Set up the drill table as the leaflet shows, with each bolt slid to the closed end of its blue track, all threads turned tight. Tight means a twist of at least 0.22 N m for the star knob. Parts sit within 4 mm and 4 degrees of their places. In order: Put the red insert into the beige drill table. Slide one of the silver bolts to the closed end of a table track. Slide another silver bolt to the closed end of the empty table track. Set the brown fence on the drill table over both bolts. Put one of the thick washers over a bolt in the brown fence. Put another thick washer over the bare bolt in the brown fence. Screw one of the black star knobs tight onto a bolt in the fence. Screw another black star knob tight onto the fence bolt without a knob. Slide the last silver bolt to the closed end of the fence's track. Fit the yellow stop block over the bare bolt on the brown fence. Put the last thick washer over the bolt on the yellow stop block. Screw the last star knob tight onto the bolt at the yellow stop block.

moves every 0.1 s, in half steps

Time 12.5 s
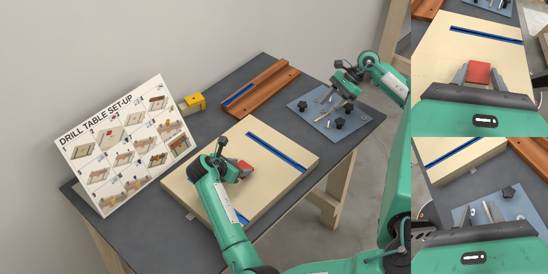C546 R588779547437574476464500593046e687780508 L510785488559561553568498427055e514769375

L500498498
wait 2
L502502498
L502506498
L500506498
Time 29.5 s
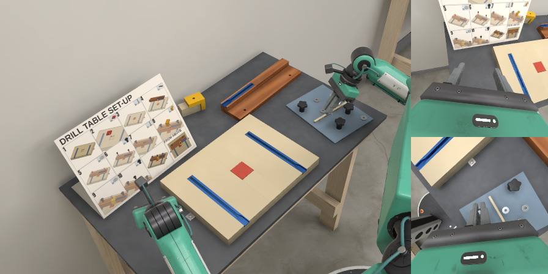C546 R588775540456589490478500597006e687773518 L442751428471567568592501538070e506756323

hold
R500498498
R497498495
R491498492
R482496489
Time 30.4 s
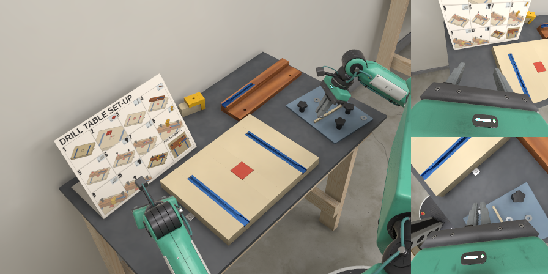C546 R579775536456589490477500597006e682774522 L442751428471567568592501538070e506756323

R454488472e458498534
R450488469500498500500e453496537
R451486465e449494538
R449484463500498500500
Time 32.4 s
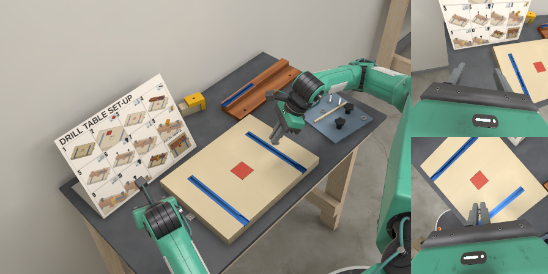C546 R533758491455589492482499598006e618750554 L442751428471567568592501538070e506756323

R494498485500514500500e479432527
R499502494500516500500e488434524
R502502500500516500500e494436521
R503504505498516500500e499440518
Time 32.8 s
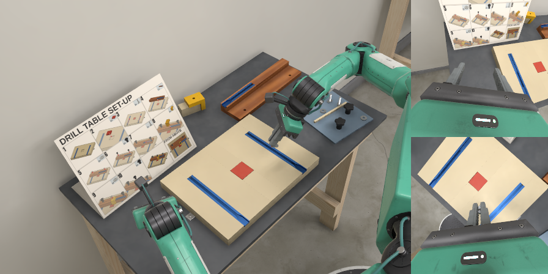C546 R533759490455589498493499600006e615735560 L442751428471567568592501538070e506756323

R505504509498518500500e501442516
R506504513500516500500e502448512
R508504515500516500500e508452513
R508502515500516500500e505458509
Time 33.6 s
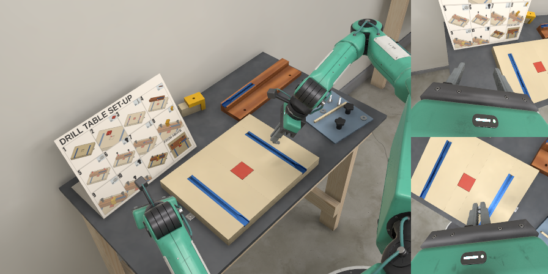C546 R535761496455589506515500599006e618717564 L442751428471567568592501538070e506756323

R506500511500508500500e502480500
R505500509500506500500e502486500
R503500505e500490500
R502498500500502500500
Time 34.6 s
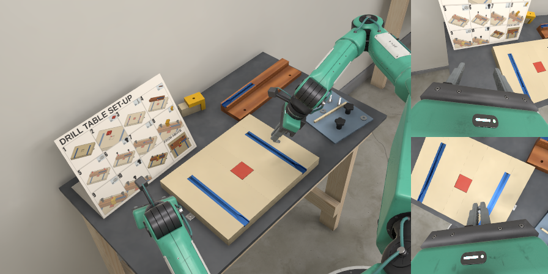C546 R535762496456589509521500598006e616714564 L443751428471567568592501538070e506756323

R457526416500522500500
R448530398500528500500
R446532388502530500500e334542414
R446532386502532500500e346538401 L502498498
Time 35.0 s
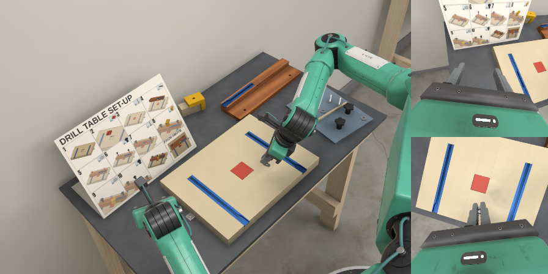C546 R524769476459589518540500592006e584722551 L442751428471567568592501538070e506756323

R448532388500532502500e366540389
R450534388500530502500e381520387
R449534390500530502500e388490380
R450534396500528500500e405478387
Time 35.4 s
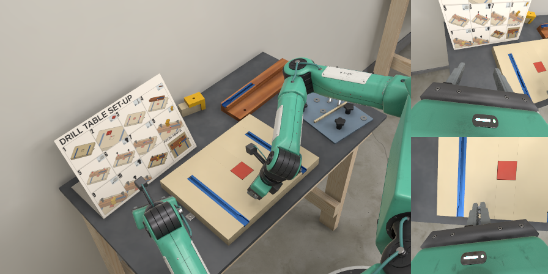C546 R513776452464589528560499580006e557726526 L442751428471567568592501538070e506756323

R462534421500520500500e436498406
R478530450500514502500e469518442
R494520477e488518472
Re497504493
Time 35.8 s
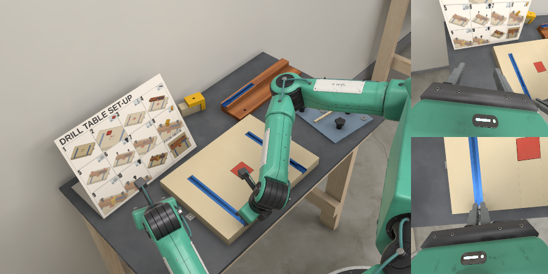C546 R507783439467589532569499572006e548727511 L442751428471567568592501538070e506756323

R502498502
hold
hold
hold
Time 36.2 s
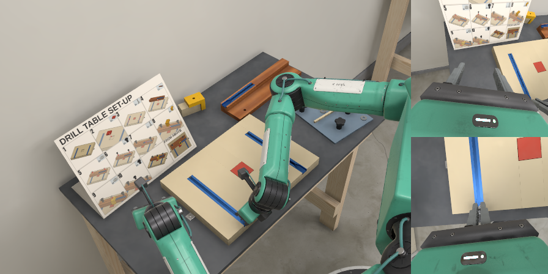C546 R507783439467589532569500573006e548726511 L442751428471567568592501538070e506756323

R504498503
R503498505
hold
hold
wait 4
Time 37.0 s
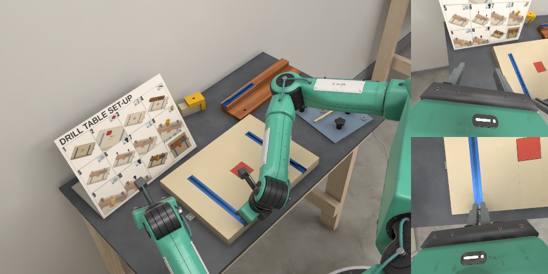C546 R507783440467589532569500573006e548726512 L442751428471567568592501538070e506756323

R495504503498500500500
R489512504498500502500
R493516505
R500514502
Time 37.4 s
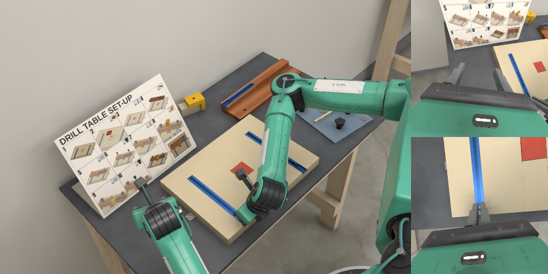C546 R505786440467589531569501573006e549728512 L442751428471567568592501538070e506756323

R502508500
R502502502
R494500509
R487498518
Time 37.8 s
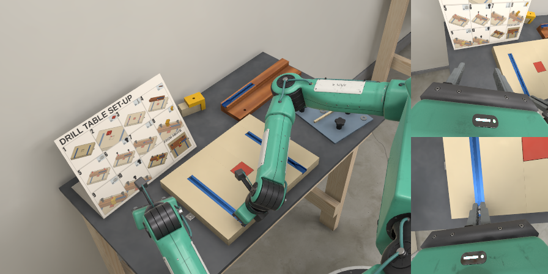C546 R504786441467589531569501573006e549728513 L442751428471567568592501538070e506756323

R482498523
R482498523
R482498521
R482498525
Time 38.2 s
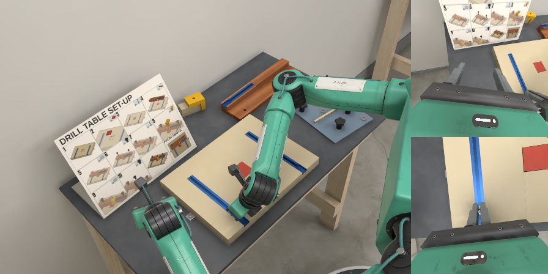C546 R500786446467589531569500573006e550727515 L442751428471567568592501538070e506756323

R470498536
R458498548 L502498500
R445498562
R440498567
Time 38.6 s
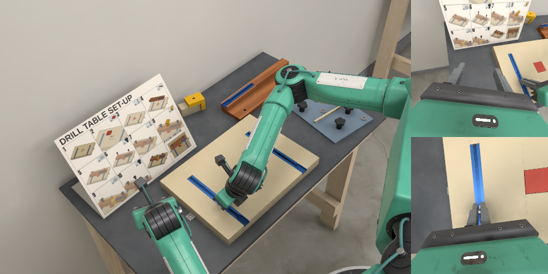C546 R489786457467589531569500573006e553725520 L442751428471567568592501538070e506756323

R438498569
R440498569e509484518
R440498569
R442498565
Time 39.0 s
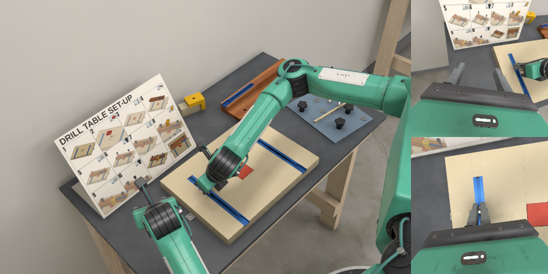C546 R476786472467589531569500573006e555722523 L442751428471567568592501538070e506756323

R450496555
R462496544
R470496536
R475498530
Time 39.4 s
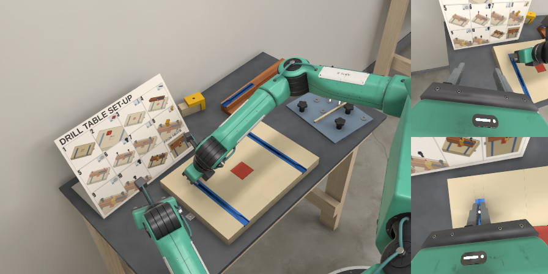C546 R467786481467589531569501573006e555722524 L442751428471567568592501538070e506756322

R485498516
hold
hold
R502496500
R500496502
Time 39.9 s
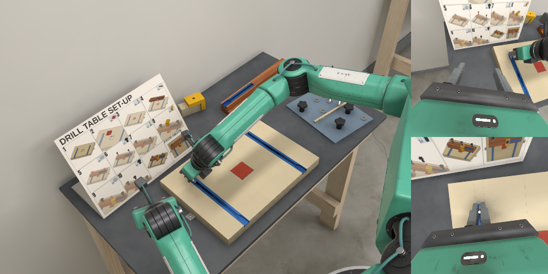C546 R466786482467589531569500573006e555722524 L442751428471567568592501538070e506756322

R497498504
R495498505
R495498505
R495496505
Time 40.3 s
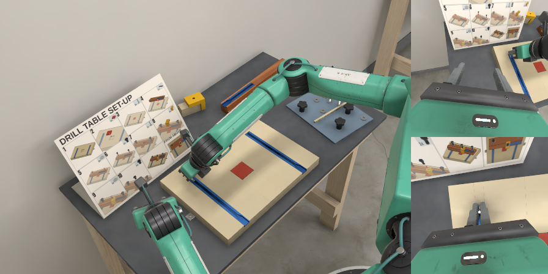C546 R465786483467589531569500573006e555722524 L442751428471567568592501538070e506756322

R502498500
hold
hold
hold
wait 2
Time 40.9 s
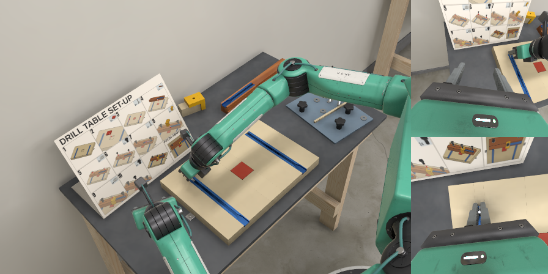C546 R465786483467589531569500573006e555722524 L442751428471567568592501538070e506756322

R500498498500500500518
hold
R502498500
hold
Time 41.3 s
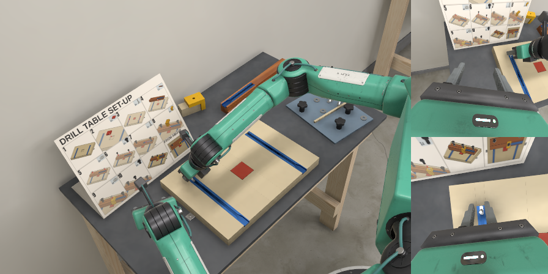C546 R464786483467589531569500573024e555722524 L442751428471567568592501538070e506756322

R504492501
R508468503
R515442509500500502522
R546434530
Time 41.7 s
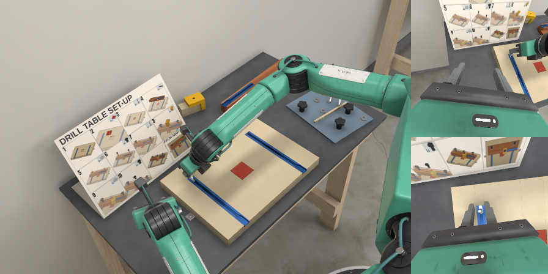C546 R465780484466589531569501573029e556719526 L442751428471567568592501538070e506756322

R579438552
R599454565502498500500
R606470568502498502500
R610482571502498502500
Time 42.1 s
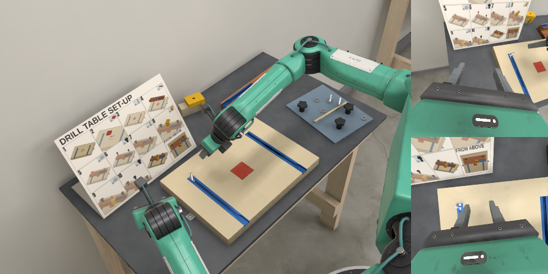C546 R484770496464588531568501574046e571714543 L442751428471567568592501538070e506756322

R610490571e600490569
R610496571502500500500e607488564
R612498571502500500500e614492557
R612500571502498500500e621494551
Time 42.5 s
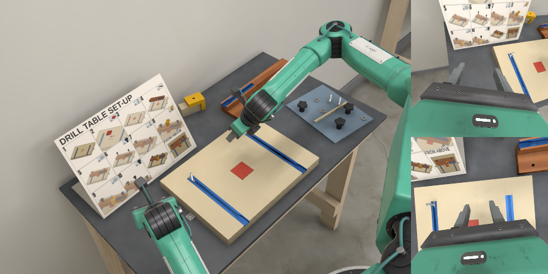C546 R507768511463587532567501574046e594711558 L442751428471567568592501538070e506756322

R612500569502498500500e629492544
R610500569502498502500
R608498569504498503500
R608500569
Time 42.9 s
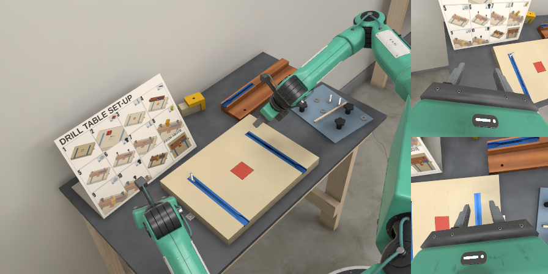C546 R530768527460586533566501576046e625710566 L442751428471567568592501538070e506756323

R608500569502500500500
R607498566502500502500
R607498566
R607500566502498502500
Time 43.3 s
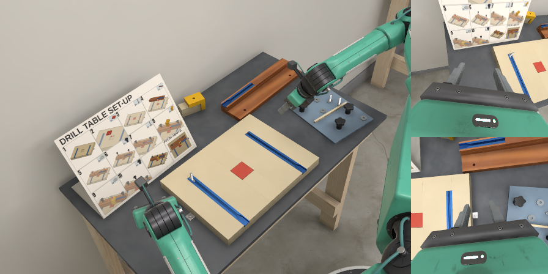C546 R553769542459585534565501576046e658708564 L442751428471567568592501538070e506756323

R606500568504498503500
R607500566
R608502569502500502500e630480428
R608506569502498502500e619480420
